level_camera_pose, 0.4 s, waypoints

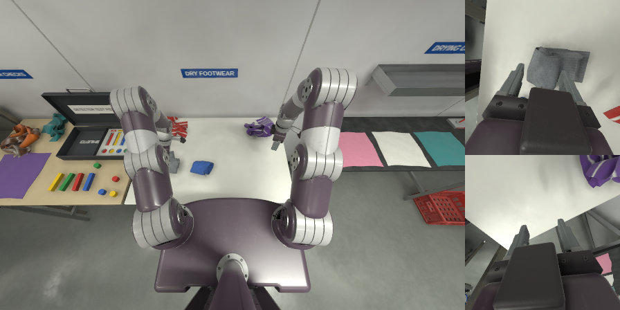R 227 674 460, 0 100 1, 35 -1 94, 60. L -365 746 400, -24 93 -29, -19 24 95, 72. Base. Head 0 60. Camera 1687, 0 87 50, 100 0 0
R557669365500600501535499594060 L409687350476593471481524595072 B500500500 E500500

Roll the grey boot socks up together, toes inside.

L410690347471596504481490598086
